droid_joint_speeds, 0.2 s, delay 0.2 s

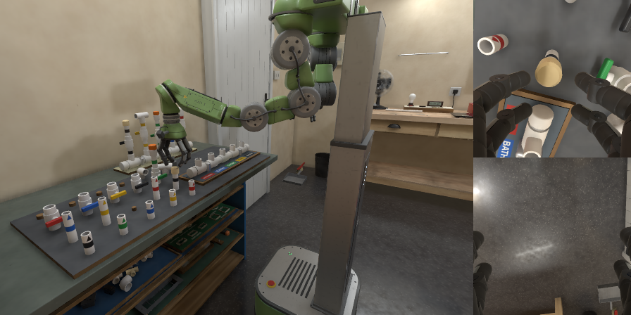R joints 62 -24 89 53 108 161 55, 261 -542 164, 0 -1 -100, 99 -16 0, 126, tips 18 -74 147, 18 74 147, -18 74 147, -18 -74 147. L joints 29 -19 80 51 59 -147 -135, 436 395 121, 0 0 -100, 97 26 0, 42, tips 19 29 146, 18 -29 146, -18 -28 147, -18 29 147. Torso joints 713. Base. Camera -234 993 417, 52 -79 -31, -84 -54 -2

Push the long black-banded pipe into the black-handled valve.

[0.00, 0.00, 0.00, 0.00, 0.00, 0.00, 0.00, 0.00, 0.000, 0.000, 0.000, 0.000, 0.000, 0.000, 0.000, 0.000, 0.000, 0.000, 0.000, 0.000, 0.01, 0.02, -0.16, 0.08, -0.09, 0.11, -0.10, 0.68, 0.000, 0.000, 0.000, 0.000, 0.000, 0.000, 0.000, 0.000, 0.000, 0.000, 0.000, 0.000, 0.000, 0.000, 0.000, 0.00]
